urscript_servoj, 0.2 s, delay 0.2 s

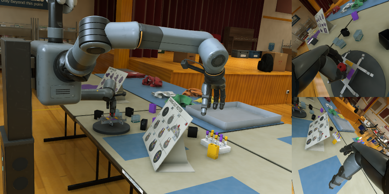R joints 58 124 -64 94 143 -63 -52, 441 -558 1181, -1 0 -100, 84 54 -1, 96, tips 17 -13 122, 29 106 123, 6 107 125, -18 107 121. L joints 4 40 -30 118 -1 -103 97, 481 310 906, 2 0 -100, -46 -89 0, 34, tips 17 -21 123, 26 -72 125, 6 -72 125, -13 -40 66. Torso joints 730. Base. Camera -249 -1249 1425, 51 83 -23, 86 -51 8
servoj([1.0146, 2.1601, -1.1180, 1.6489, 2.5006, -1.0989, -0.9016]) # right
rq_move(0) # right
set_thumb([0.017, -0.013, 0.122]) # right
set_index([0.029, 0.106, 0.123]) # right
set_middle([0.006, 0.107, 0.125]) # right
set_ring([-0.018, 0.107, 0.121]) # right
servoj([0.0711, 0.6982, -0.5193, 2.0531, -0.0150, -1.7988, 1.6950]) # left
rq_move(164) # left
set_thumb([0.017, -0.021, 0.123]) # left
set_index([0.026, -0.072, 0.125]) # left
set_middle([0.006, -0.072, 0.125]) # left
set_ring([-0.013, -0.040, 0.066]) # left
set_torso([0.730])
set_base([0.000, 0.000, 0.0000])

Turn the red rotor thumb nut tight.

servoj([1.0148, 2.1585, -1.1180, 1.6467, 2.5006, -1.0998, -0.9018]) # right
servoj([0.0718, 0.6981, -0.5189, 2.0526, -0.0145, -1.7985, 1.6915]) # left
rq_move(178) # left
set_thumb([0.017, -0.025, 0.123]) # left
set_index([0.026, -0.068, 0.125]) # left
set_middle([0.006, -0.067, 0.125]) # left
set_ring([-0.013, -0.040, 0.065]) # left
set_base([0.000, 0.000, -0.0004])
